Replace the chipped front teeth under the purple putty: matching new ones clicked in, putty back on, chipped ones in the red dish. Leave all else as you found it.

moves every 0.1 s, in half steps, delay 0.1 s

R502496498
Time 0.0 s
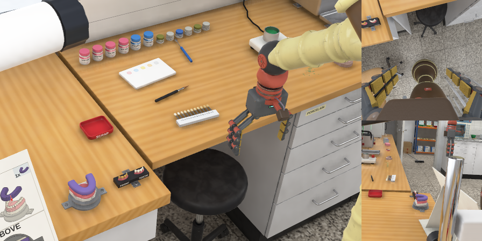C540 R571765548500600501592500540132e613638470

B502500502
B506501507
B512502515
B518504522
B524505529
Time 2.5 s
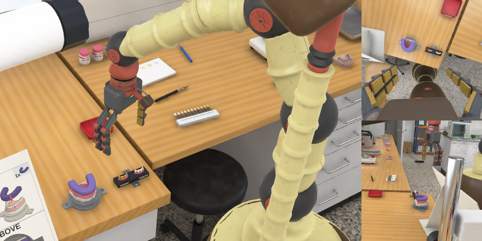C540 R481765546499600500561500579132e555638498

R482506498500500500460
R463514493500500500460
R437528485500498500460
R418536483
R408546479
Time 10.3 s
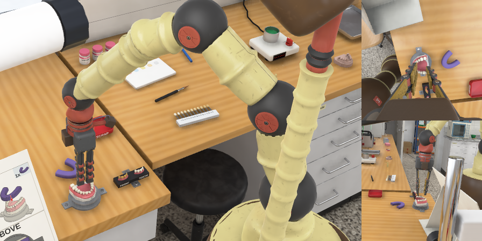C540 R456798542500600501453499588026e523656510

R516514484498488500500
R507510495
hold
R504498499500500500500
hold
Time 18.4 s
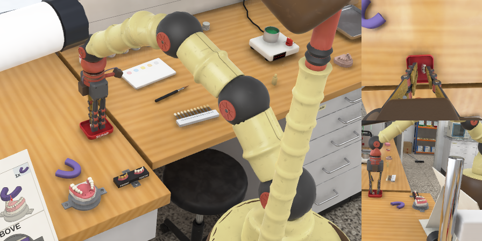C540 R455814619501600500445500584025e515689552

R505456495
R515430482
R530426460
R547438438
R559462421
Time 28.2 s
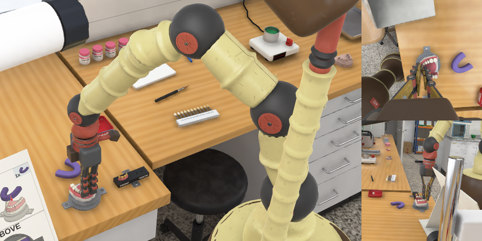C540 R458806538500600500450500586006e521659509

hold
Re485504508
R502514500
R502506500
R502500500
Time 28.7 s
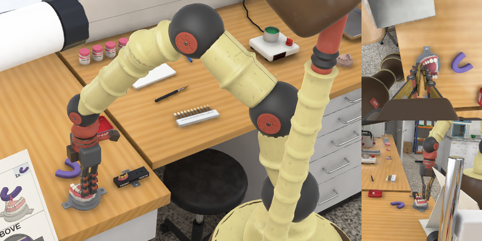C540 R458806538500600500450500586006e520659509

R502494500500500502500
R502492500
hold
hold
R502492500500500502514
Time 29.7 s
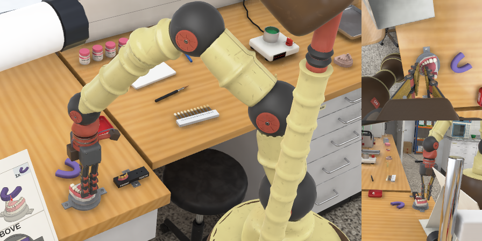C540 R458805538499600500450500586020e522658509

hold
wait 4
R504496499
hold
hold
R504498501
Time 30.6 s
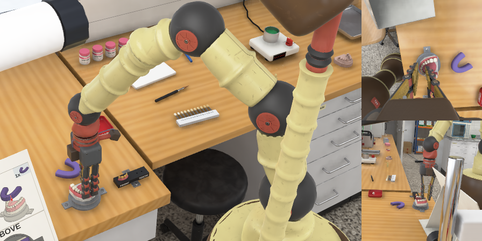C540 R458805538499600500450500586020e522658509

hold
R502488502500502500500
R499472504500506500500
R492462515500512500511
R481468534500522500500
R466480554500530500500
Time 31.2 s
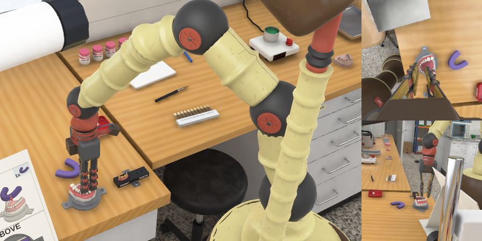C540 R457800540499600500455500589020e523656508

R454492568500534500500
R450496574500536500500
R452500572500536500500
R457508565502534500500
R467520552502532500500
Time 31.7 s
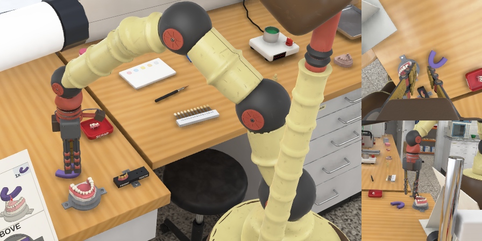C540 R445799558500600499485501599031e517663517

R477528535502528500500
R489530519502522502500
R499526506502512502500
R504518501
R502508500
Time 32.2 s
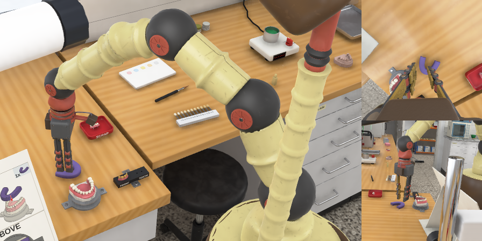C540 R440807564500600500504500600031e510671523

R502502500
hold
hold
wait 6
R502512498500502500500
R502528498
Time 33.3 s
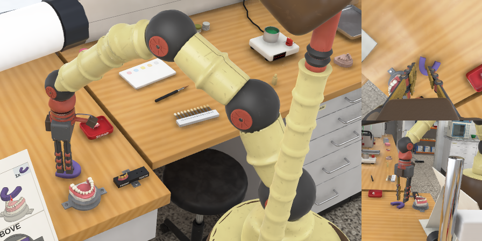C540 R440808564500600500503500600031e510671523

R504536501
R502530502
R504520501
R504512499
hold
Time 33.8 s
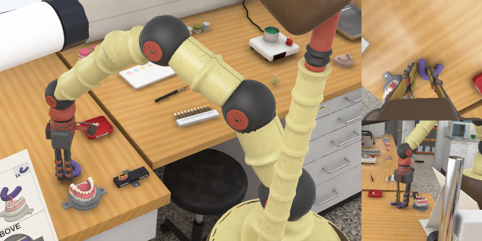C540 R440816564500600500504500600031e507676525

hold
R502496500500500500488
hold
hold
hold
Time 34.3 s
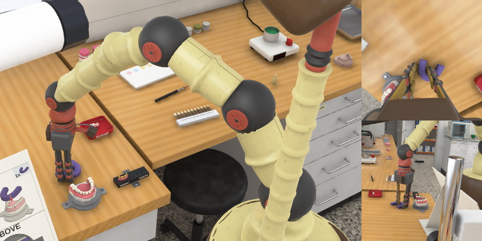C540 R440817564500600500504500600029e507676525

hold
R504496501500500502497
hold
hold
hold
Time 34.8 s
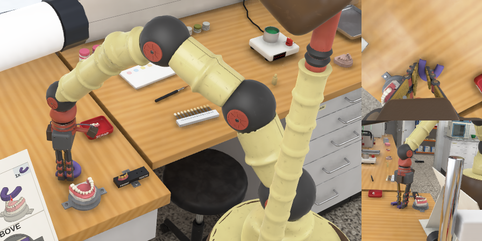C540 R440817564500600500504500600021e507676525

hold
R502476500
R502452498500502500500
R503428494500510500500
R510424487500520500500
R515434476500530500500
R522452461500536498500
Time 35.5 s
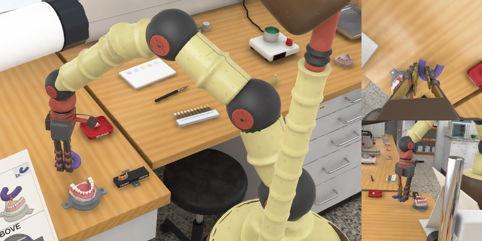C540 R441803562499600500514500599021e513667520

R528472445498538498500
R531484436498540500500
R536492428500540500500
R536496428500538500500
R528502439498532500500
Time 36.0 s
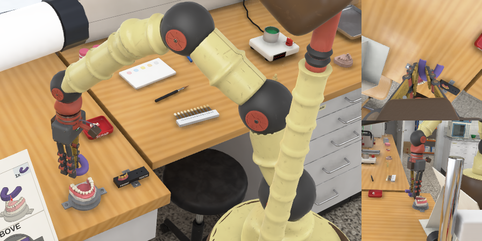C540 R447798549500600500544500590021e518660513

R522510457498526500500
R513512478498516500500
R507510493498508498500
R502504498
R502500500500500500500
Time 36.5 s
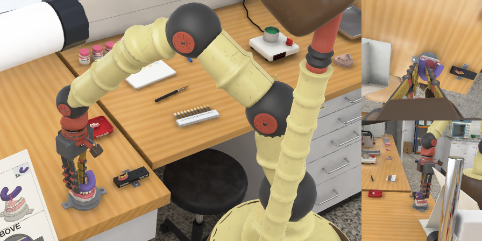C540 R451801539500600500561500579021e520658508

hold
hold
hold
hold
hold
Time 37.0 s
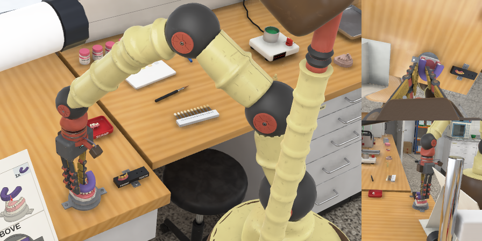C540 R451801539500600500561500579021e520658508

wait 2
R504502501
R504508503
R503510505
R504508503
R504506501
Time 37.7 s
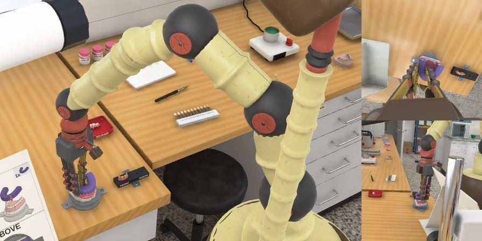C540 R451803539500600500561500579021e519660509

R504506499
R502502500
hold
hold
R502502500500500500510
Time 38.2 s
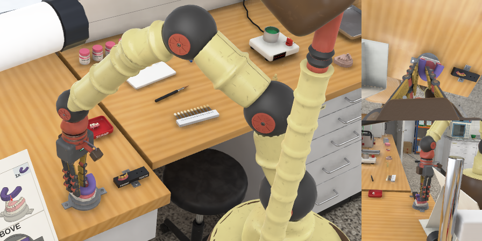C540 R451805539500600500561500579021e518660509

hold
hold
hold
hold
hold
hold
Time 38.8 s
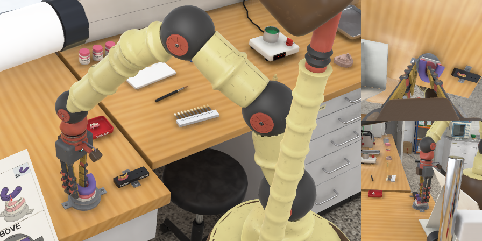C540 R451805539500600500561500579031e518661510

hold
hold
R502474500
R504448501500500500539
R512420498
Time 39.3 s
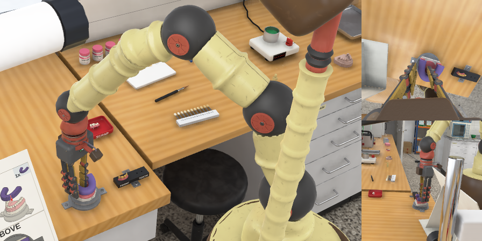C540 R451802539500600500561500579031e520658508

R527412492
R534422490
R534446490
R527470494
R515482496
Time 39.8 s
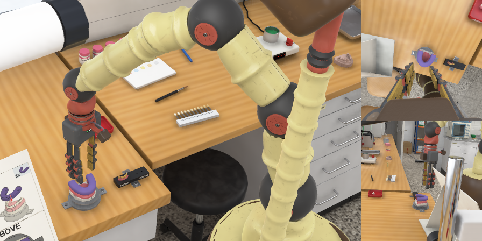C540 R457786537500600500561500579048e531650504

R510490497
R506494499
hold
hold
hold
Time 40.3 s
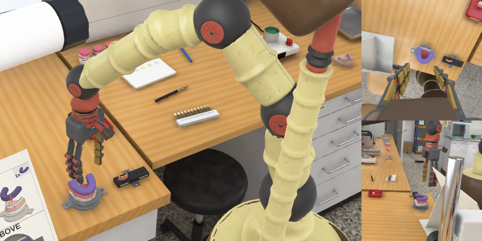C540 R459784537500600500561500579070e533648503

hold
hold
hold
hold
hold
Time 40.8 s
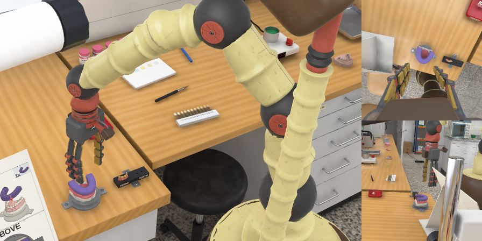C540 R459784537500600500561500579070e533648503

done
